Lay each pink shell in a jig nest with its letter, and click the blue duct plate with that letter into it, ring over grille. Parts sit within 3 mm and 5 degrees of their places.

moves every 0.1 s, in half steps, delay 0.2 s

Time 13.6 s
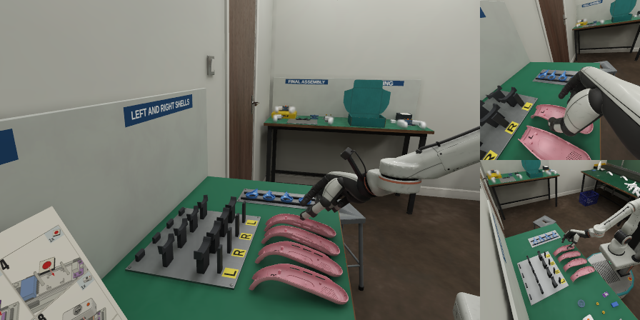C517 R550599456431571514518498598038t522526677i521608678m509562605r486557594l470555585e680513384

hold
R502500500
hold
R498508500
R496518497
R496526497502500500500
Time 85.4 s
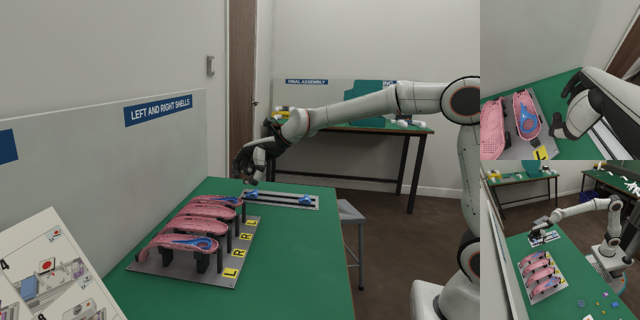C517 R503594497458587473448501585026t524533655i523600657m509562605r486557594l470555584e624516421

R530560565502490500500
R526556555502492498500
R518542537502494500500
R511522522
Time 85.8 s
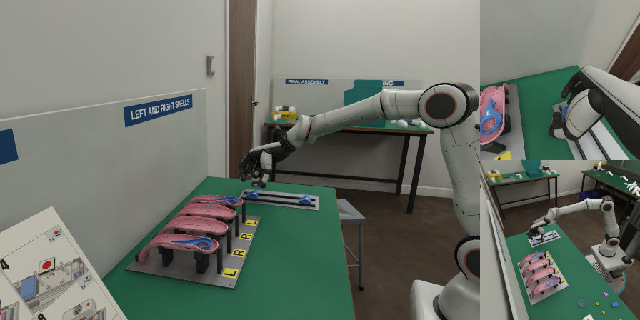C517 R510606513461587470441501581026t524533655i523600657m509562605r486557594l470555584e620521432

R505508507502500500500
hold
hold
R502498498
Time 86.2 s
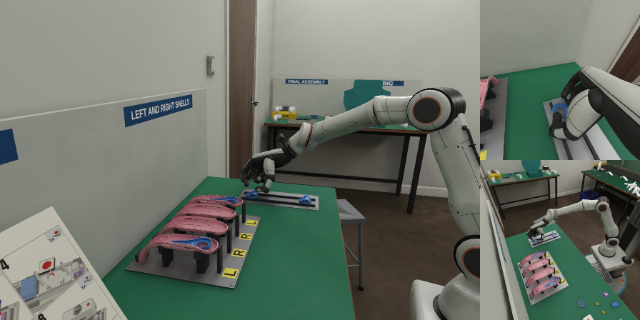C517 R511611517461587470439500579026t524533655i523600657m509562605r486557594l470555584e619522435

hold
R502500500
R500510500
R500520498500498498500
R501526496
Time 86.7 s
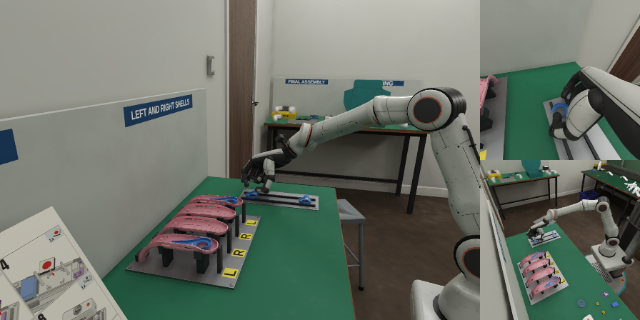C517 R511612517461587470439500579026t524533655i523600657m509562605r486557594l470555584e619523435

R500522498
hold
R502502498
hold
